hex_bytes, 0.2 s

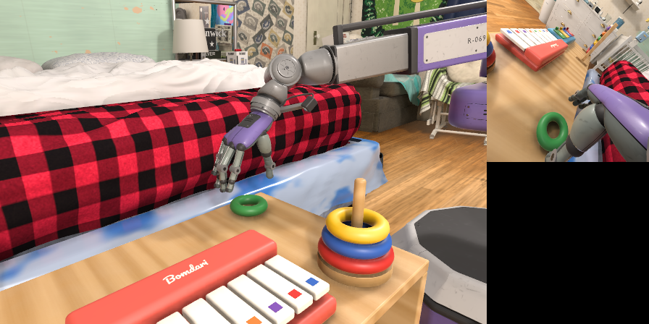R 5 243 635, 0 100 0, -76 0 -65, 93, tips 15 -10 122, 21 104 119, 4 105 123, -13 106 120, -28 101 99. Camera 313, -1 31 95, 100 3 0

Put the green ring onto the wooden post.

8077FE845800800800000800800800800800800800800800800800800800800800
